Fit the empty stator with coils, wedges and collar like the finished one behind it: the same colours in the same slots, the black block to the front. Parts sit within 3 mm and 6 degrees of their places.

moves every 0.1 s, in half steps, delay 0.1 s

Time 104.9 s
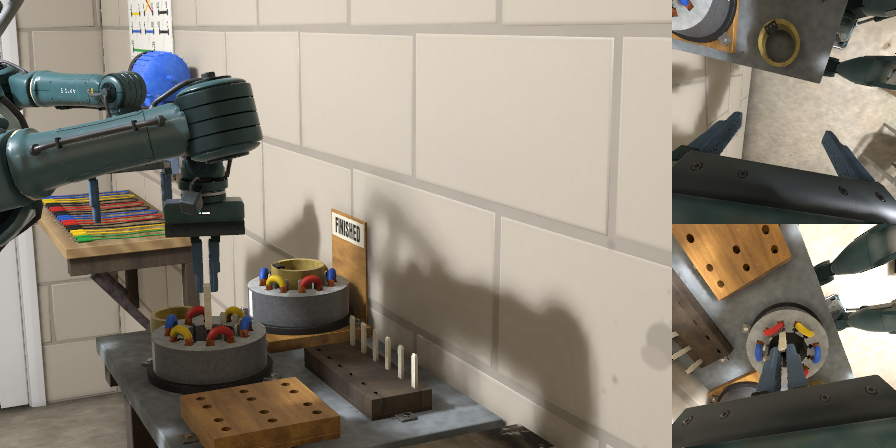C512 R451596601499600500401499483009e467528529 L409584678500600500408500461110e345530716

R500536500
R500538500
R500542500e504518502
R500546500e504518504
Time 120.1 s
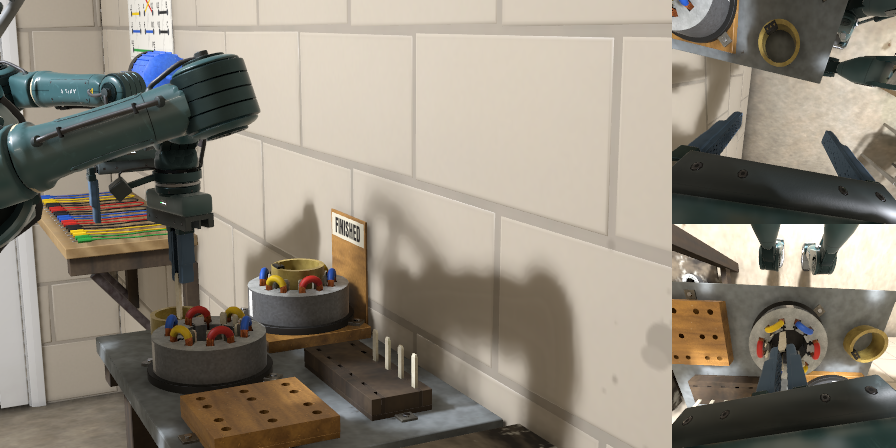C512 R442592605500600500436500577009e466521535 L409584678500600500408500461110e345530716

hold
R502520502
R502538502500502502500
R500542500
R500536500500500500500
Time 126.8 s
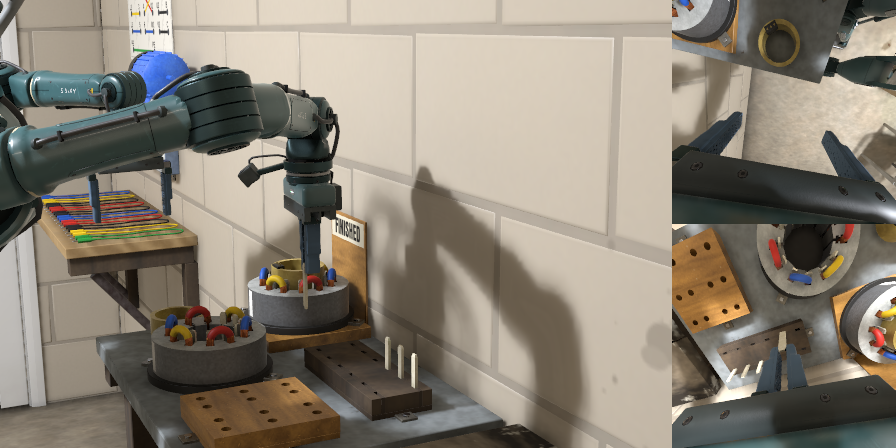C512 R486589605500600500470500595009e467525533 L409584678500600500408500461110e345530716

R400502513500508500500e494480501
R398504512500510502500
R398506512500510502500
R398508512500508502500
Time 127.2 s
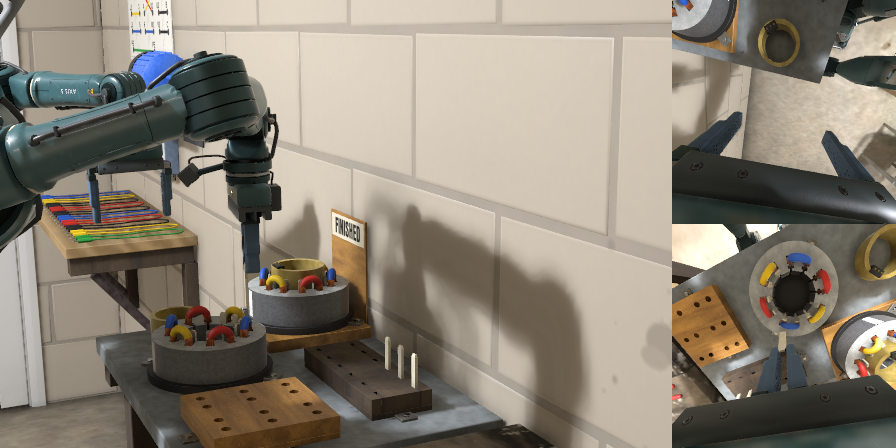C512 R464589607500600500476500597009e466521532 L409584678500600500408500461110e345530715

R398512512500508500500
R408512510500510500500e494484534
R429510508500510502500
R453506505500506502500
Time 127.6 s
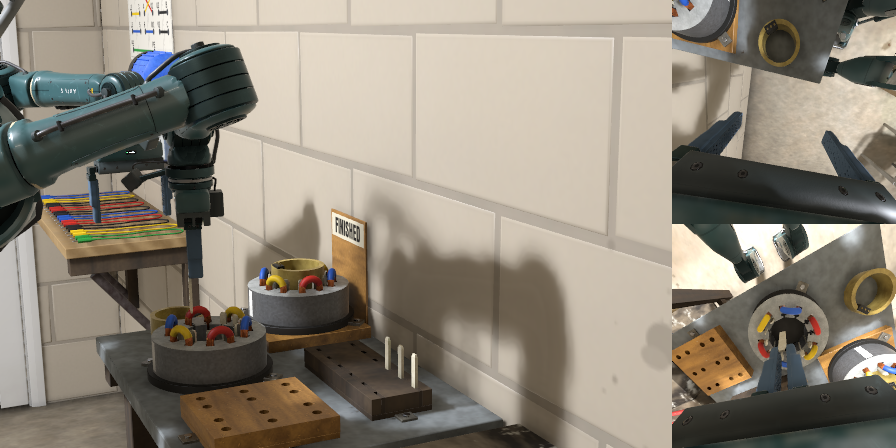C512 R444592609501600500482500598009e465519538 L409584678500600500408500461110e345530716

R478504501
hold
hold
R502500500
R502510502
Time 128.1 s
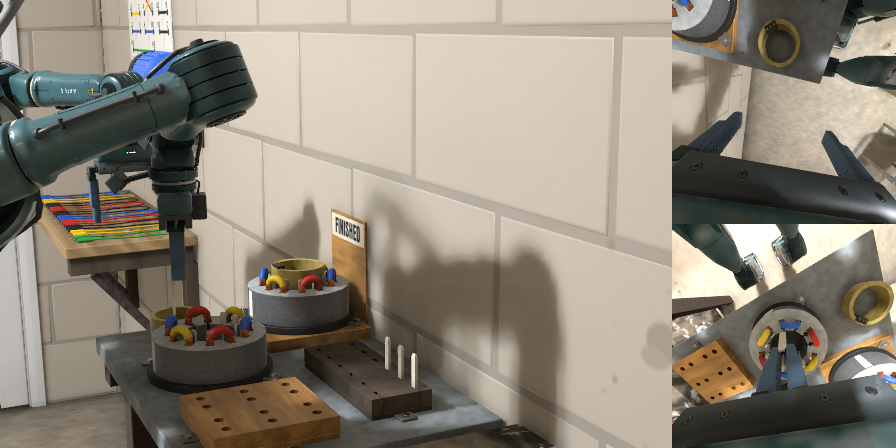C512 R440592609500600500484500599009e464518541 L409584678500600500408500461110e345530716

R502528502
R502538502
R502536500
R500536500
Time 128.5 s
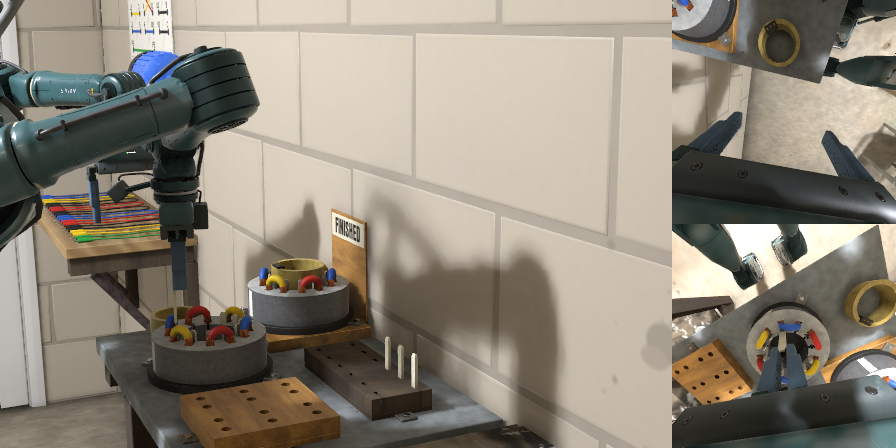C512 R440597610500600500484500599009e465520542 L409584678500600500408500461110e345530716

R500538500
R500542500
R500546500e503518510
R500544500e503516510
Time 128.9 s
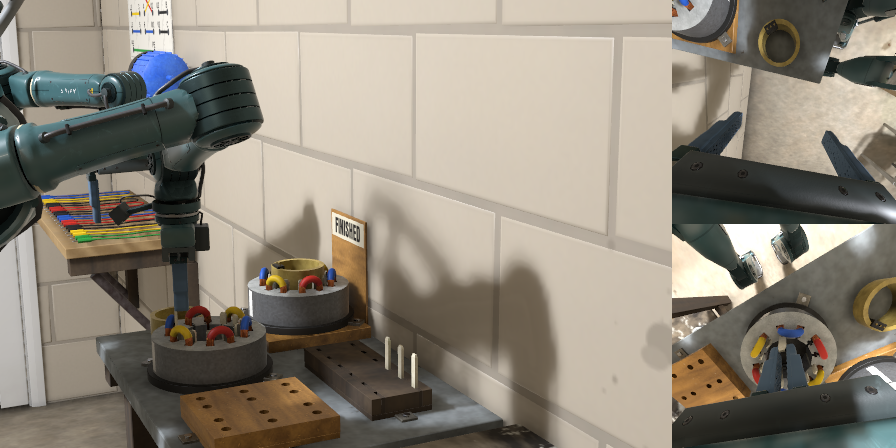C512 R440606610500600500484500599009e466526544 L409584678500600500408500461110e345530716

R500536500
R500522500
R500510500
hold
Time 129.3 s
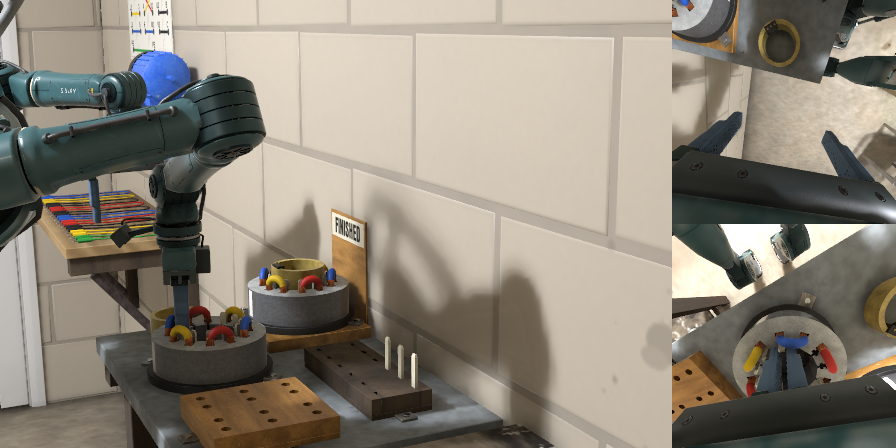C512 R440613610500600500484500599009e467528546 L409584678500600500408500461110e345530716

hold
R500504500500500500510
R500504500500500500505
hold
hold
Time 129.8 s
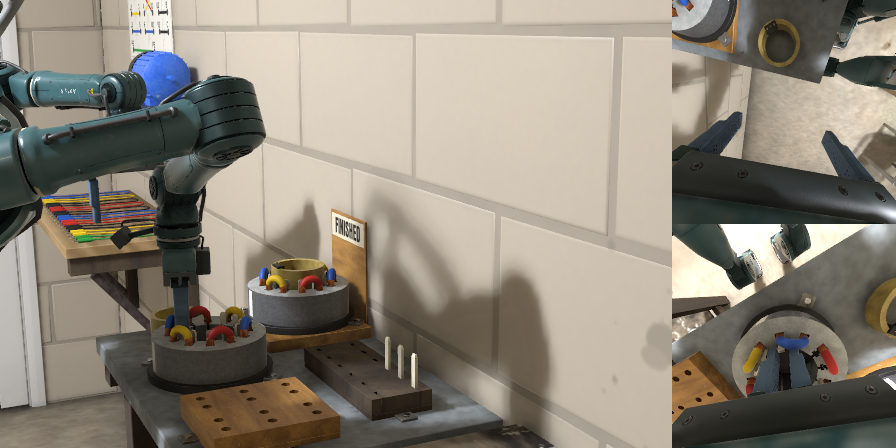C512 R440613610500600500484500599015e467528546 L409584678500600500408500461110e345530716

R500496500
R500480500
R500464500
R500452500
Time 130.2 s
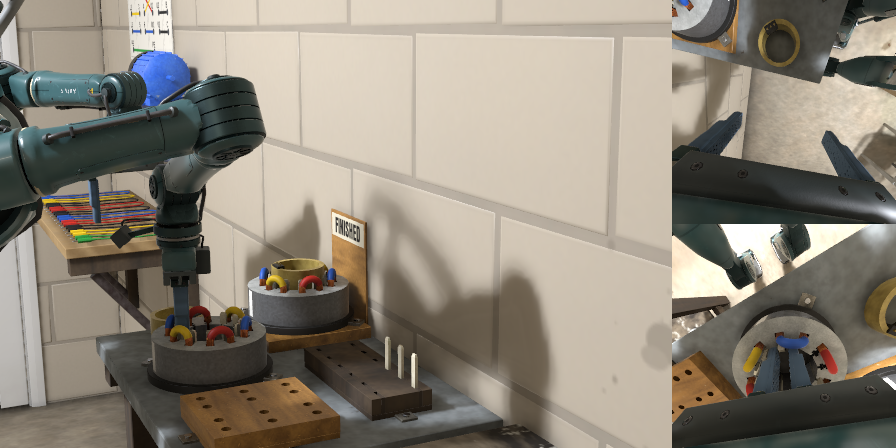C512 R440612610500600500484500599014e467528545 L409584678500600500408500461110e345530716

R506450499500500500506
R533462494500496500500
R564480485500494500500
R585496480500492500500e503504456
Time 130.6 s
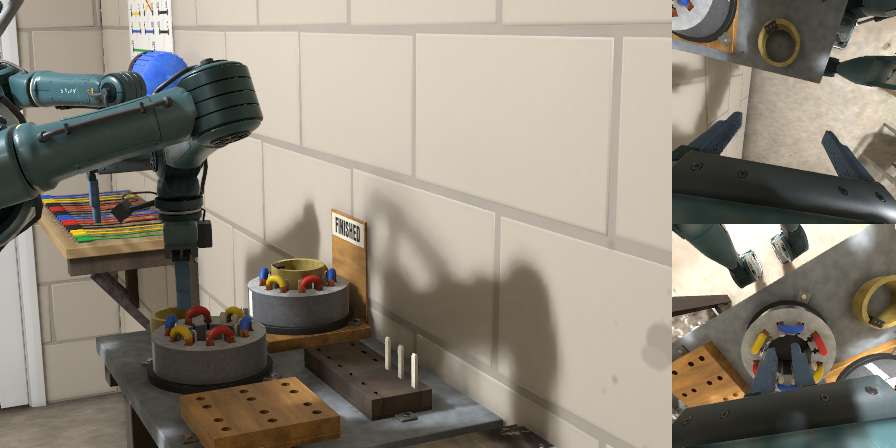C512 R445602609500600500482500598020e466524539 L409584678500600500408500461110e345530716

R595502477500490500500e503508458
R601504477500490500500e504516462
R599506477500492500500e504516468
R599508477500490500500
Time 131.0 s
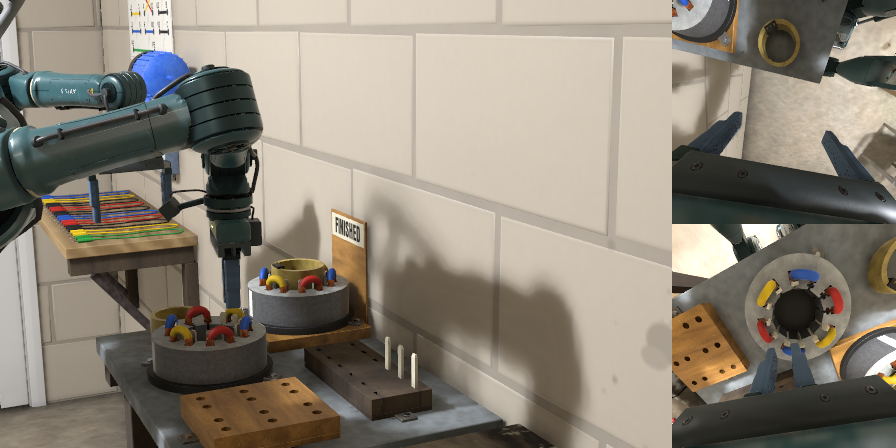C512 R462602605499600500477500597020e467526533 L409584678500600500408500461110e345530716

R599508477500490498500
R601508477500490498500
R601508475500490498500
R601510477500490500500
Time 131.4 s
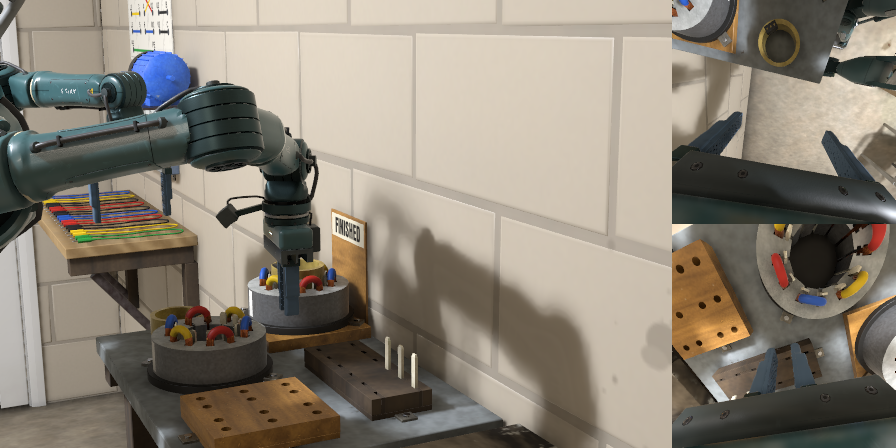C512 R483603600499600500470499595020e468530529 L409584678500600500408500461110e345530716

R599510477498492500500e502516514
R597510479500492498500e505518525
R595510479500490498500e503522527
R581510481500490498500e503522529
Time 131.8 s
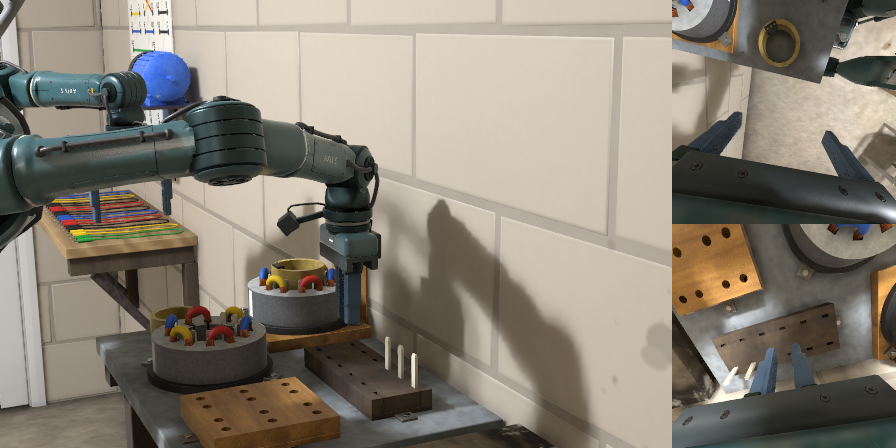C512 R504605596499600500464499593020e468534531 L409584678500600500408500461110e345530715

R560506487500492498500
R533502494
hold
hold
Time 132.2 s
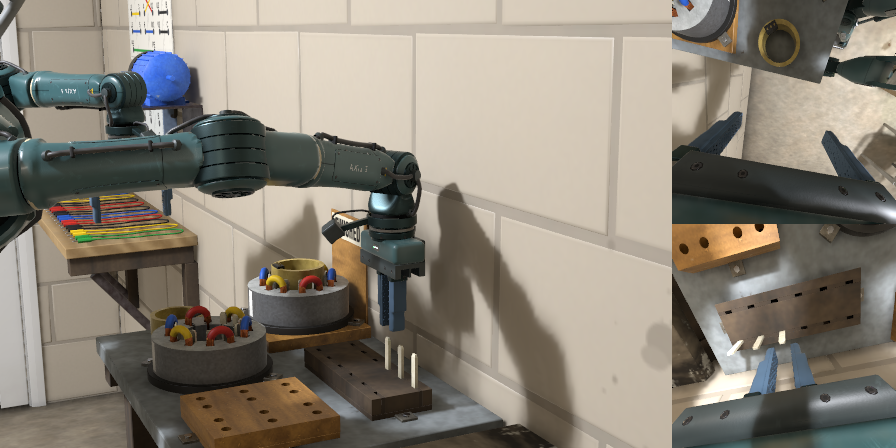C512 R518607592499600501459499591020e469538537 L409584678500600500408500461110e345530715

hold
hold
hold
R500518500
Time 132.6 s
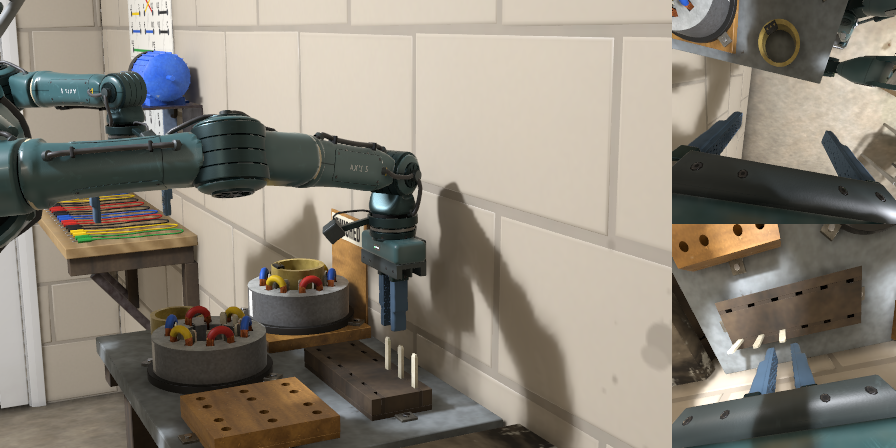C512 R517607593500600501459499591020e469538536 L409584678500600500408500461110e345530715

R500534500498498500500
R500536502
R500524502
R500514500
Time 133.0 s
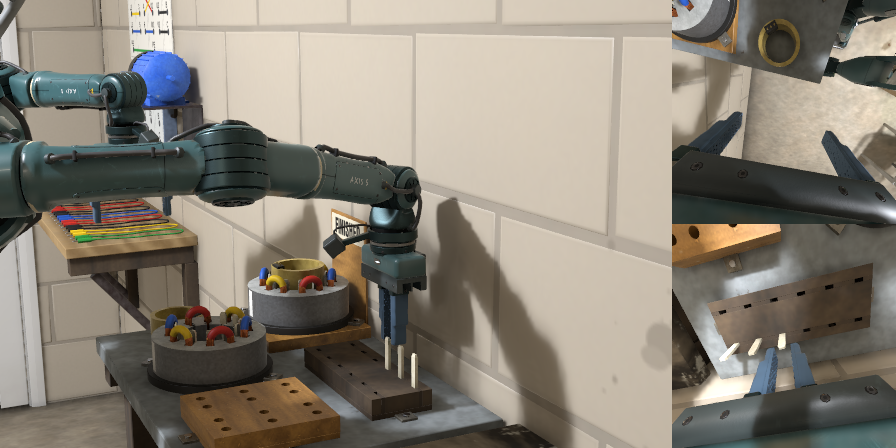C512 R518613593500600500458500591020e469541538 L409584678500600500408500461110e345530715

hold
R500500500
R500498500500500500480
hold
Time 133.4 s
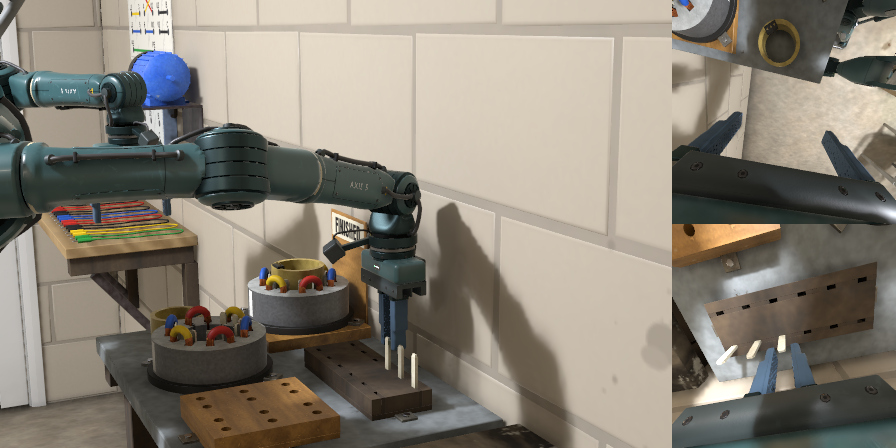C512 R517614593500600500458500591015e469542538 L409584678500600500408500461110e345530715

hold
hold
R500498500
R500486500
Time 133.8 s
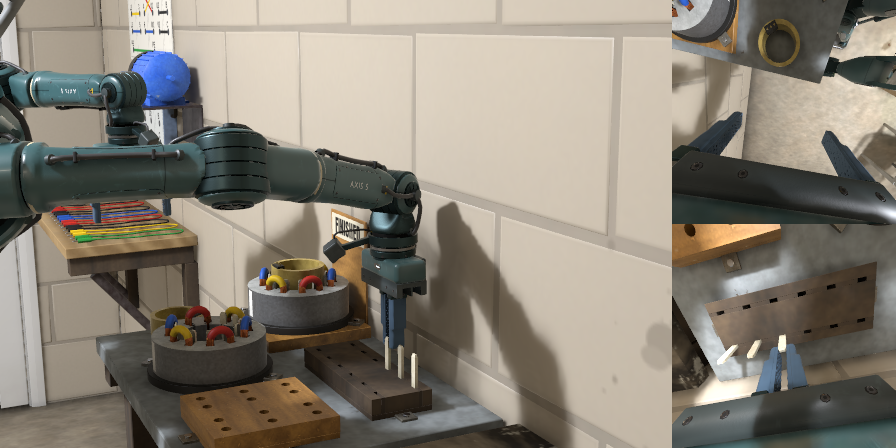C512 R517614593500600500458500591009e469542538 L409584678500600500408500461110e345530715

R500470500
R500448500
R496432500500502502500e497462494
R481426506500510502500e495456489
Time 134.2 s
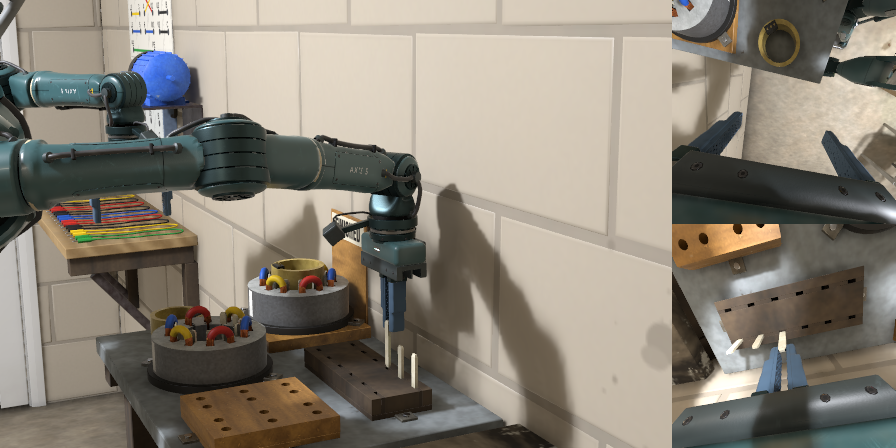C512 R518606593500600500458500591009e469539537 L409584678500600500408500461110e345530715

R460430512500520500500e494452481
R433444521500526500500
R412458526500528500500
R398474531500528502500
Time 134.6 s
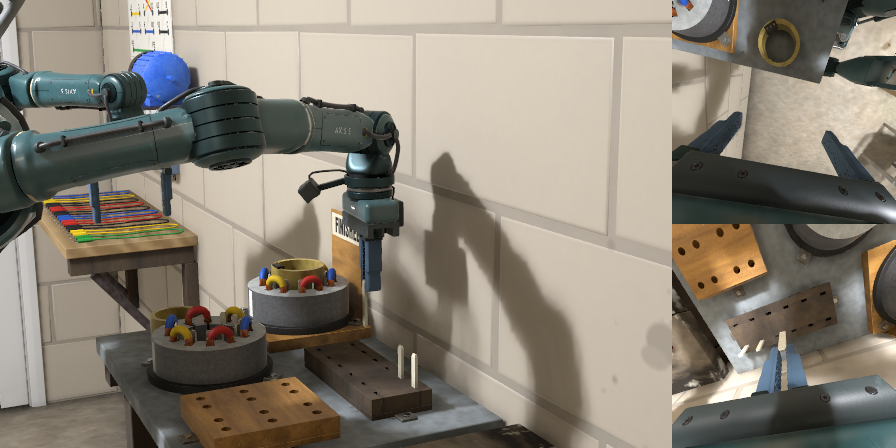C512 R505592596500600500474500597009e467528532 L409584678500600500408500461110e345530715

R396484530500528502500
R394492532500528502500e492472497
R394496532500528502500e493474505
R394500532500528500500e494478513
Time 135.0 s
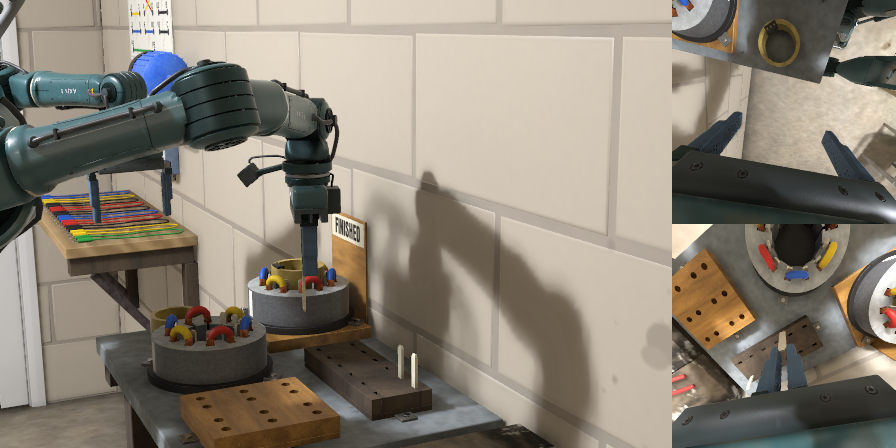C512 R485589602500600499492501600009e466523530 L409584678500600500408500461110e345530715

R394504532502528500500e494478519
R394506532500528502500
R396506532500528502500
R394510532500528500500
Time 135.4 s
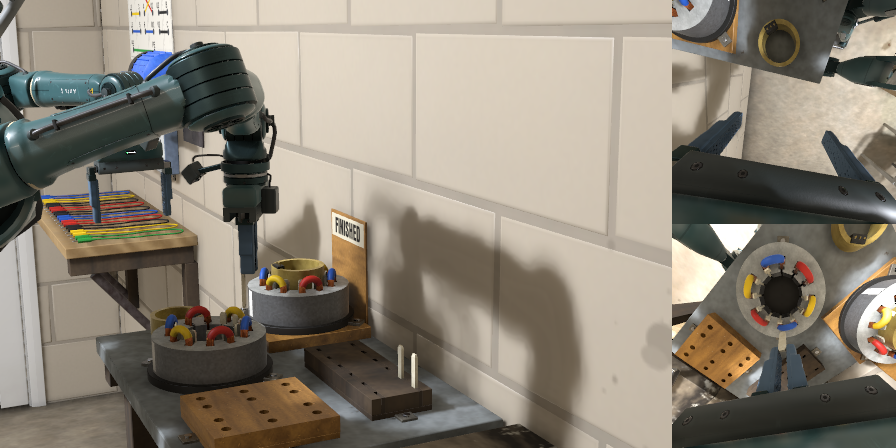C512 R463590608500600499512501599009e465519534 L409584678500600500408500461110e345530716

R398512529500528500500
R413510524500526502500e489482545
R435508519500524502500
R465506510502516500500
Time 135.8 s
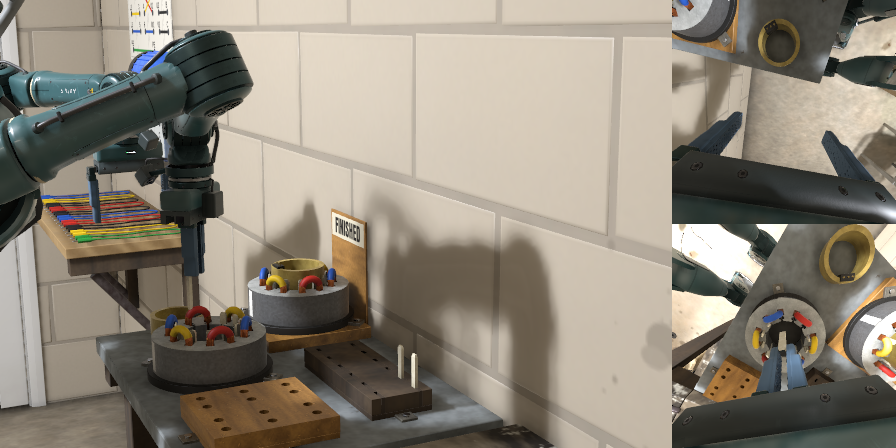C512 R443592614500600499531501595009e463515544 L409584678500600500408500461110e345530716

hold
R500500500500500500500
hold
hold
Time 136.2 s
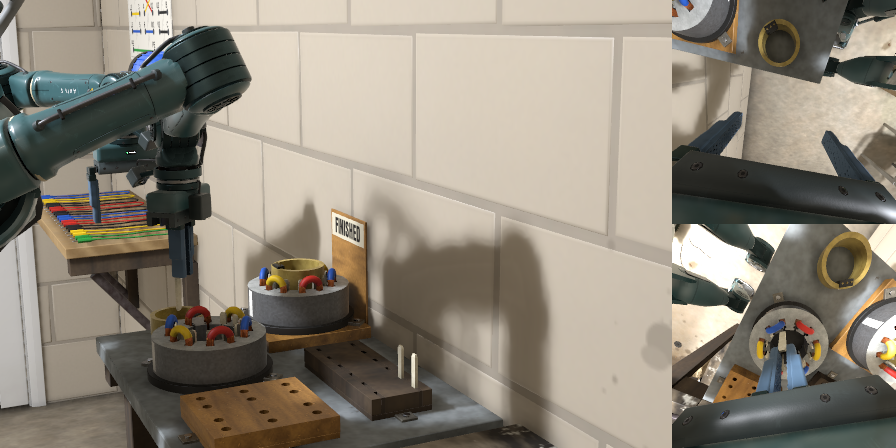C512 R440593614500600499535501594009e462514546 L409584678500600500408500461110e345530716

R502516502502500500500
R502534502
R500540500
R500536500
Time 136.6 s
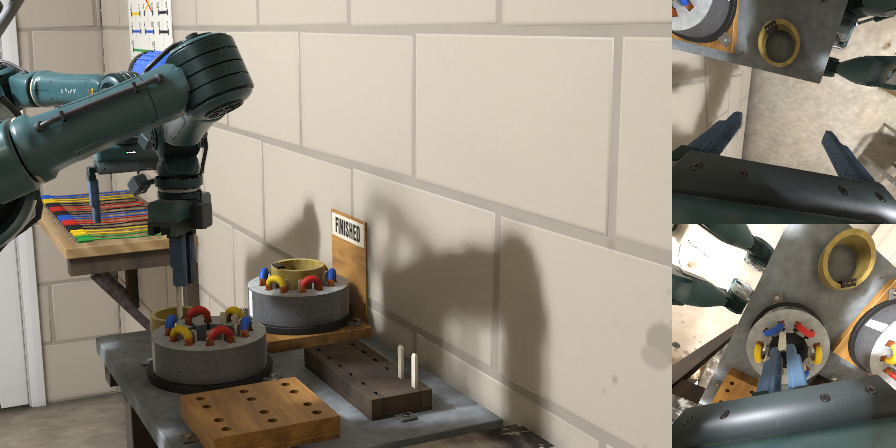C512 R441597615500600500535500594009e463516547 L409584678500600500408500461110e345530716

R500536500
R500540500
R500544500
R500546500
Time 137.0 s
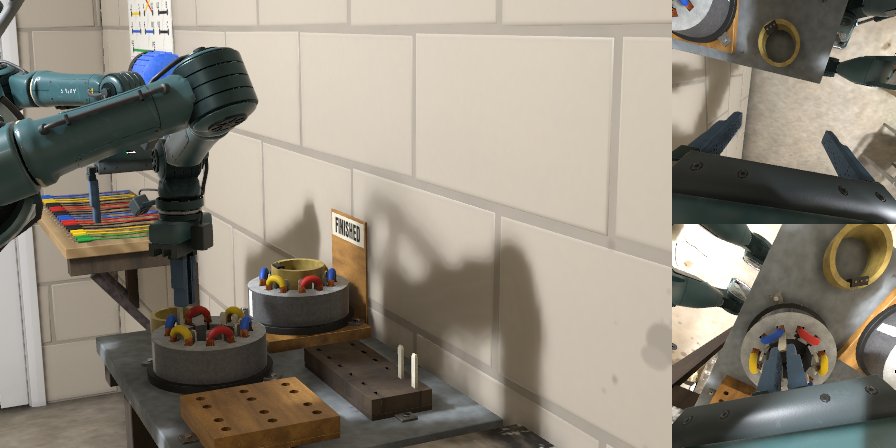C512 R441605615500600500535500594009e464520549 L409584678500600500408500461110e345530716

R500540500e501514512
R500530500
R500514500
R500506500
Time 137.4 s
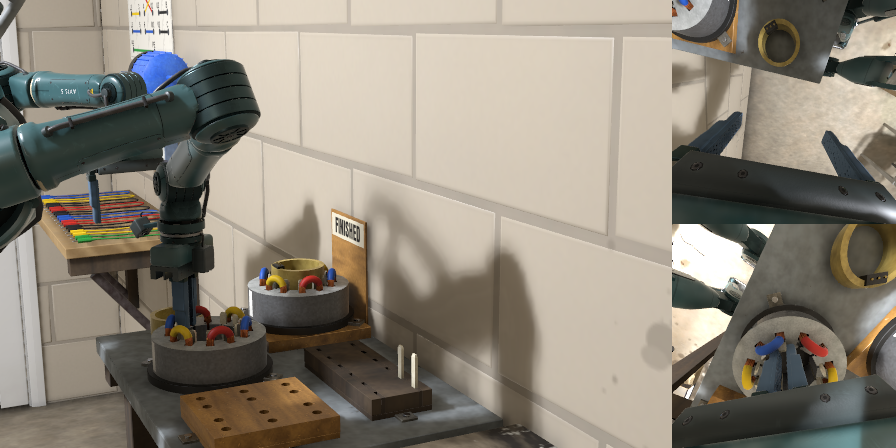C512 R441613615500600500535500594009e464524551 L409584678500600500408500461110e345530715

hold
hold
R500502500500500500510
R500502500500500500505
hold
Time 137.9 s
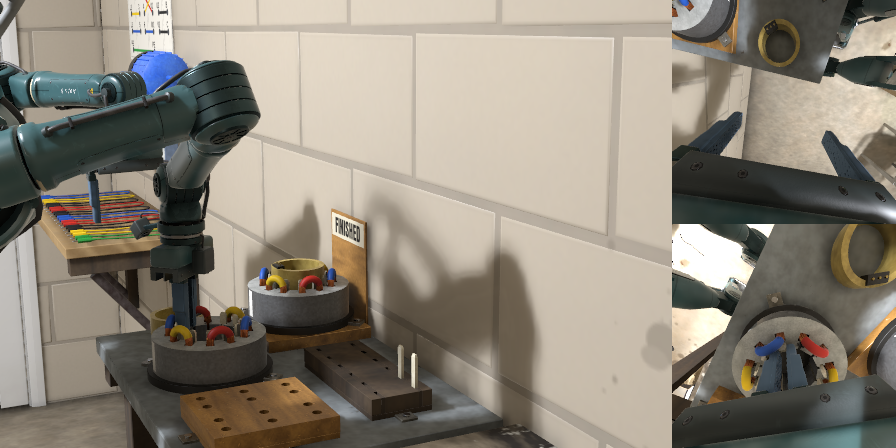C512 R441613615500600500535500594013e464524552 L409584678500600500408500461110e345530715

hold
R500490500
R500472500
R500456500
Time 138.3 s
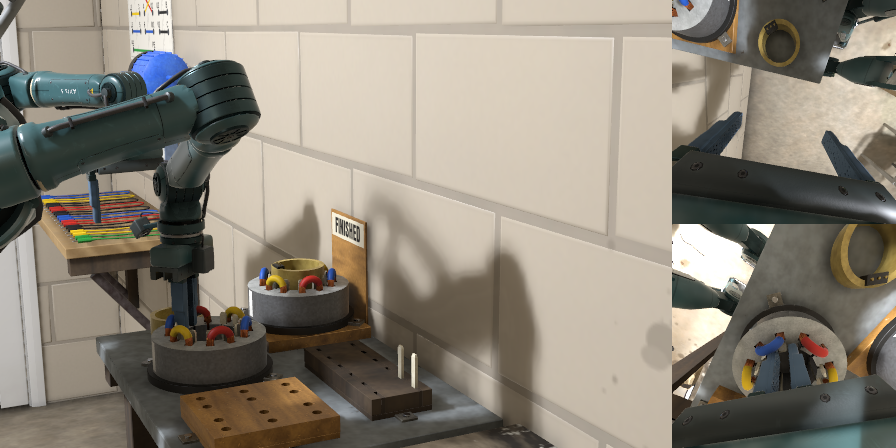C512 R441612615500600500535500594014e464524551 L409584678500600500408500461110e345530715

R500448500
R519456494500496500506
R550472482500486500500
R580490469500478500500
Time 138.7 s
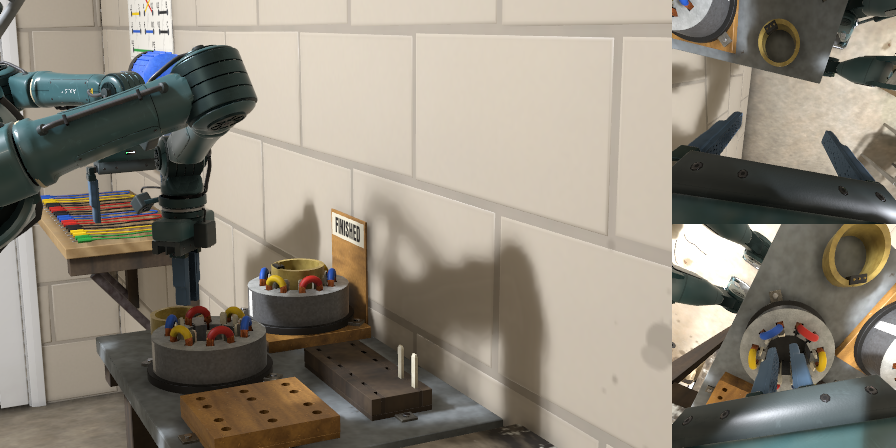C512 R443602614500600500533500594020e464520548 L409584678500600500408500461110e345530715

R597500461500472500500
R603504460500472500500e508514445
R603504460500472500500
R606506458500472498500
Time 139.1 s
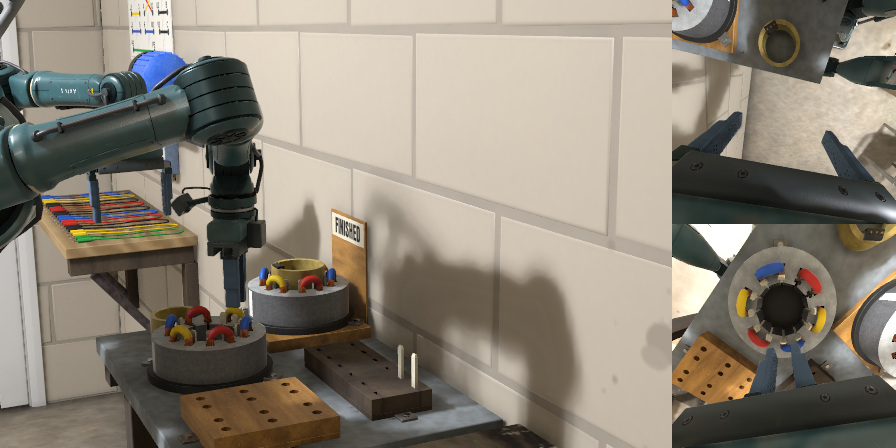C512 R466602605499600501511500599020e466523533 L409584678500600500408500461110e345530716

R604508458500472498500
R605508460498472498500
R605508460498472500500
R603508460500472500500e503520490
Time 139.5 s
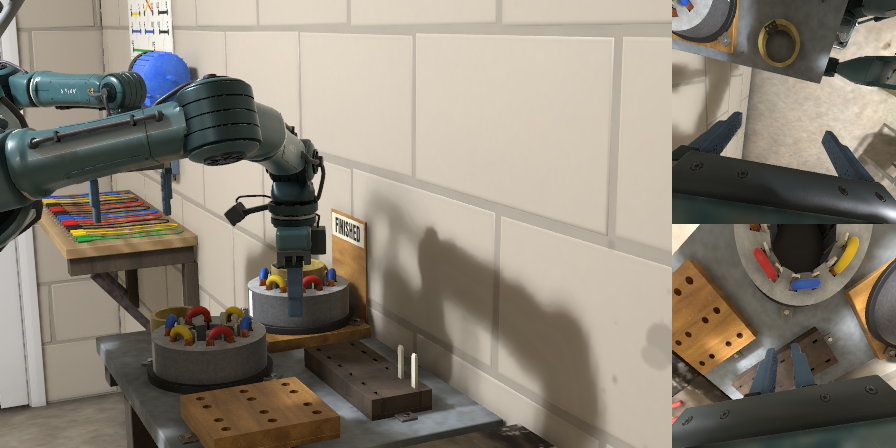C512 R486603597500600500494500600020e467527528 L409584678500600500408500461110e345530716

R604508458500472498500e503518494
R606510458500472498500e504520504
R603510460500472498500
R595510465500472498500
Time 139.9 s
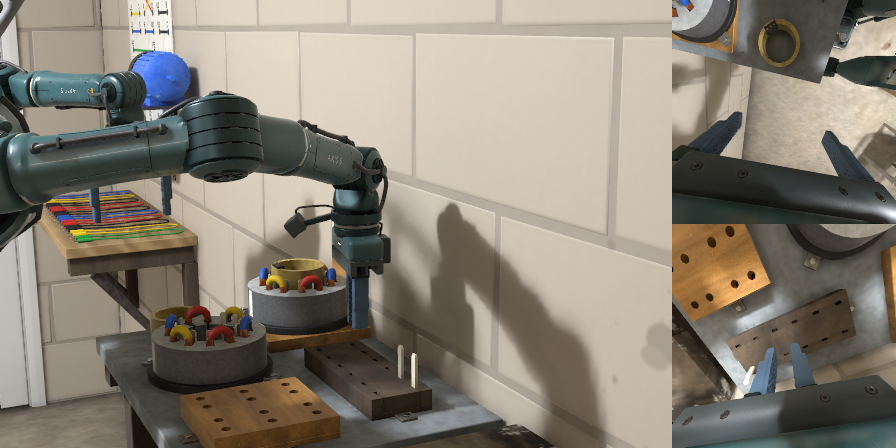C512 R510606588499600501472499596020e468533528 L409584678500600500408500461110e345530716

R574508472498474500500
R548506481498480500500
R521502492500490498500
hold
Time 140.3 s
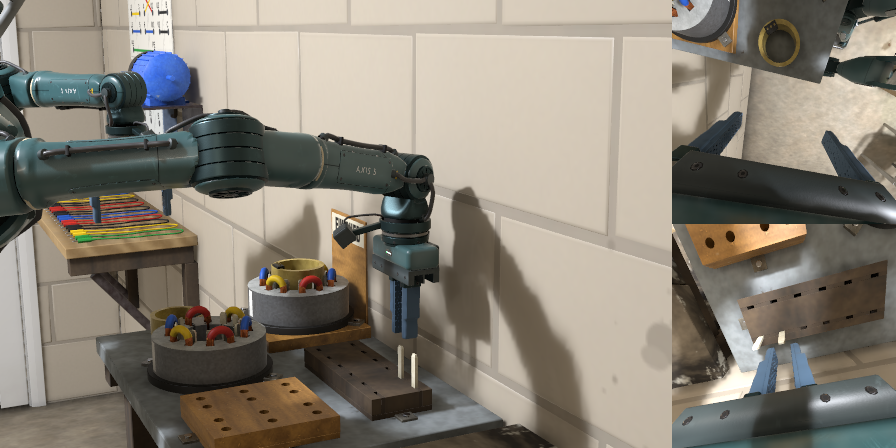C512 R521607584499600500459499591020e469538532 L409584678500600500408500461110e345530716

hold
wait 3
R500500502
hold
hold
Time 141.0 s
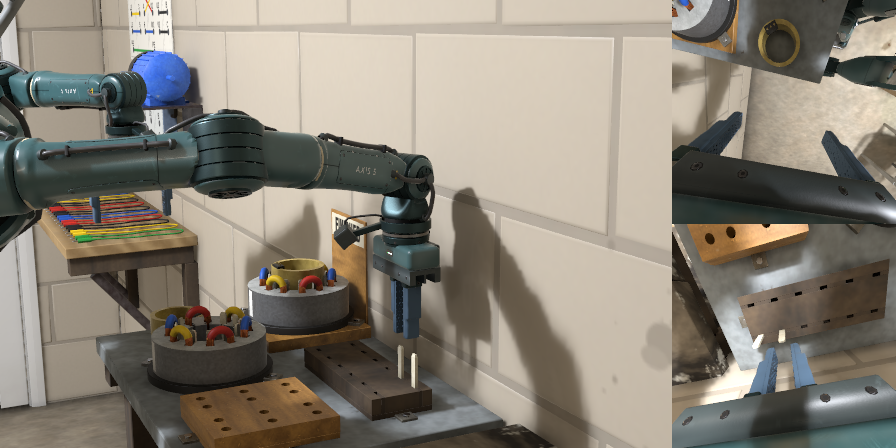C512 R521607584500600501459500591020e469537531 L409584678500600500408500461110e345530716

hold
R500518498
R500534498498500502500
R500536498
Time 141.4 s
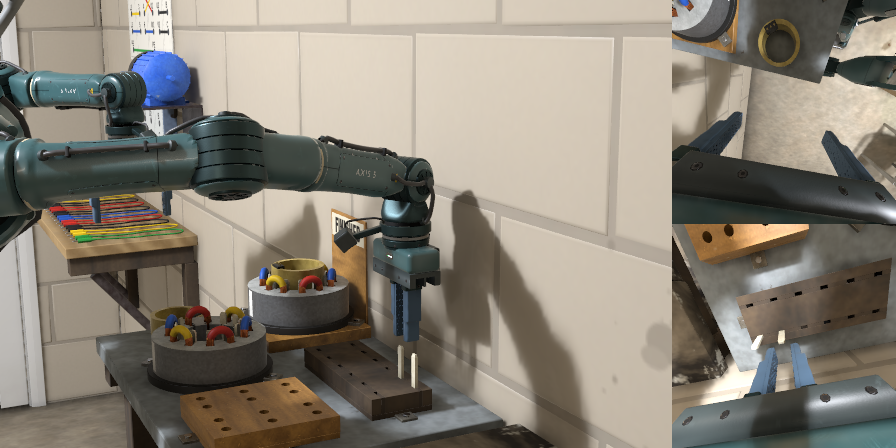C512 R521609584500600500459500591020e469538532 L409584678500600500408500461110e345530716

R500526500
hold
R500504500
hold
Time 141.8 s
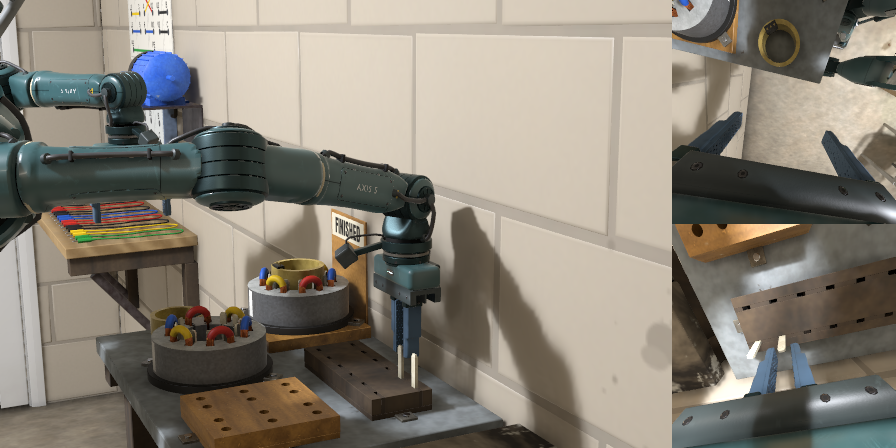C512 R521614584499600500459500591020e469541533 L409584678500600500408500461110e345530716

R500500498500500500480
hold
R500500500
hold
hold
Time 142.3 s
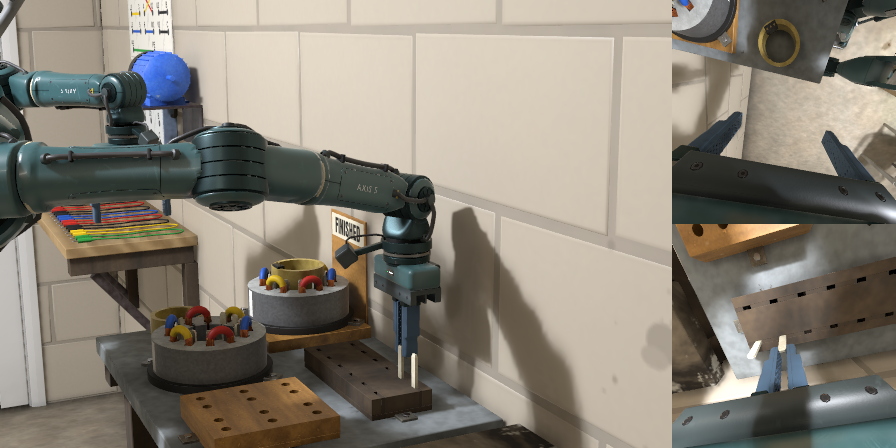C512 R521614583499600500459500591010e469541533 L409584678500600500408500461110e345530715

hold
R500494500
R500480500
R500458500
R500436500e496462496
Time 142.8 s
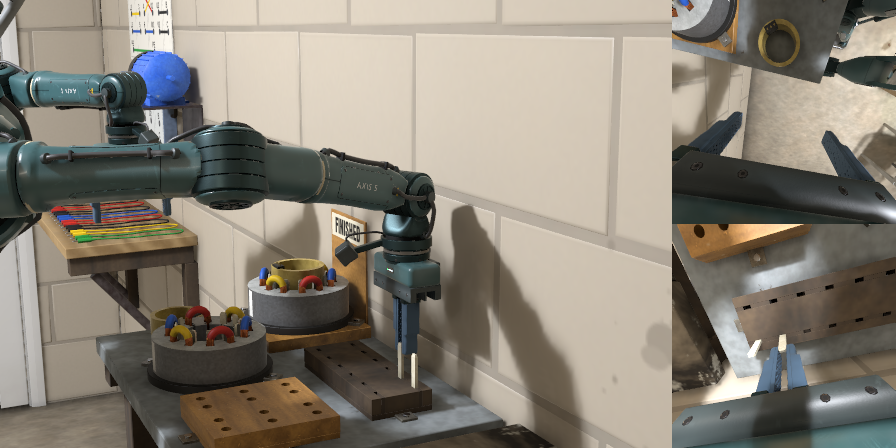C512 R521612584499600500459500591009e469541533 L409584678500600500408500461110e345530715

R494428503500506500500
R481432510500520500500
R460444518500530500500
R440454527500534500500
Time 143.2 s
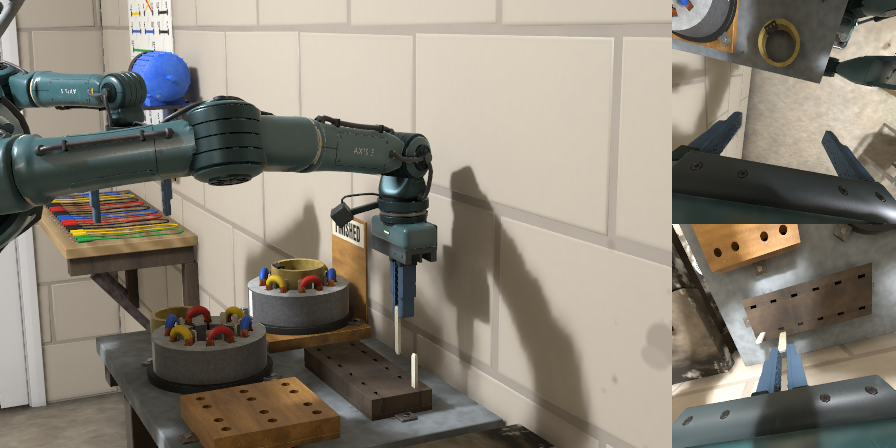C512 R520598584500600500465500594009e468533531 L409584678500600500408500461110e345530715

R426466534500536500500
R419476537500538502500e491466489
R417486539500538502500
R417492539502538502500
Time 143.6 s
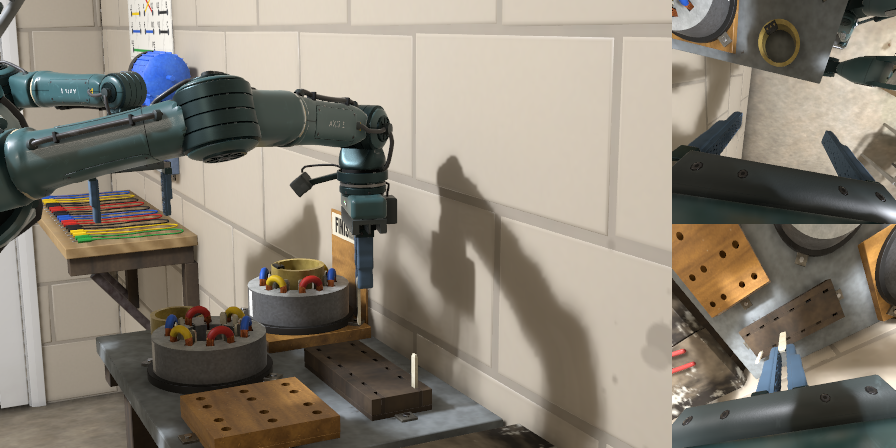C512 R505591591500600499490501599009e467525527 L409584678500600500408500461110e345530716

R417496539500536500500
R417496539500536500500
R415498541500538500500e494476519
R415500539500538502500e491474523
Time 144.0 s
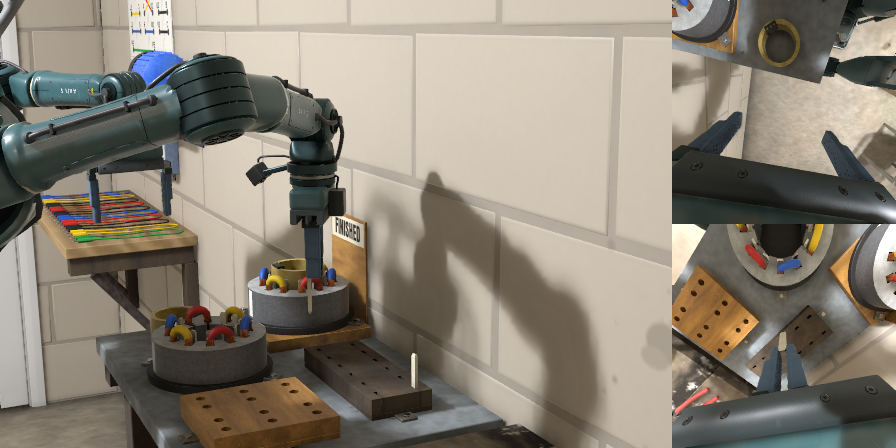C512 R488589599500600499516501599009e466521528 L409584678500600500408500461110e345530716

R417502537500536502500
R417504539500536500500
R417506539502538500500
R417506539502538500500
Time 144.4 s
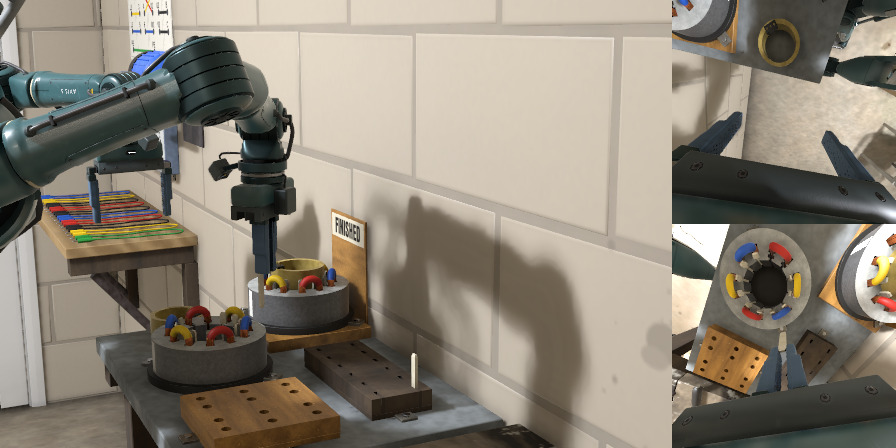C512 R470590607500600499542501591009e464516534 L409584678500600500408500461110e345530715

R419508539500536500500e488478549
R417510539500536500500e483476556
R424510533500536502500
R438508527500534502500
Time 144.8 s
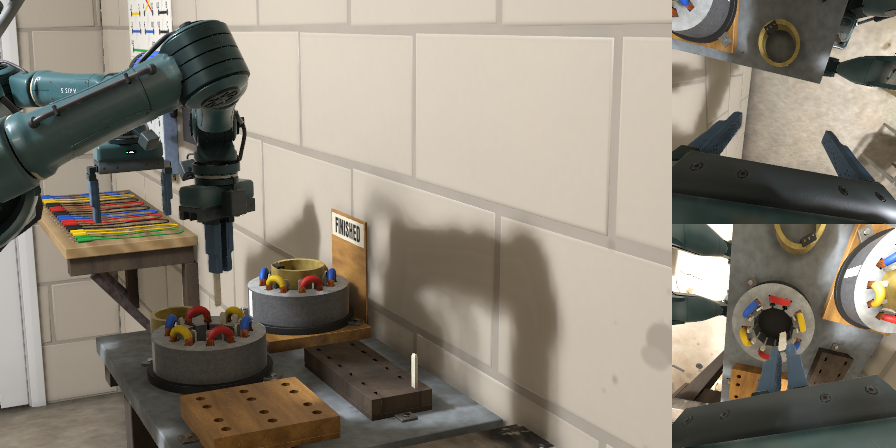C512 R452592615500600499565501576009e461512544 L410584678500600500408500461110e345530715

R462504518500526500500
R483502508
hold
hold
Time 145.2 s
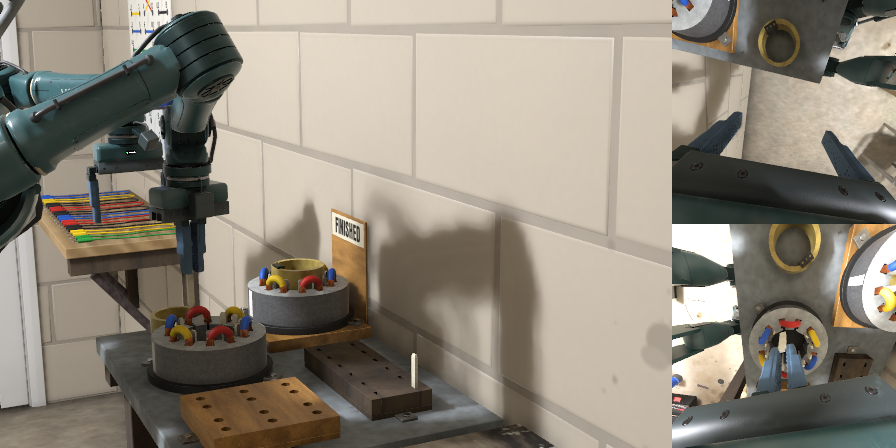C512 R443593618500600499577501564009e459510551 L409584678500600500408500461110e345530715

hold
hold
R502518500502502500500
R502534502502502502500
R502540502
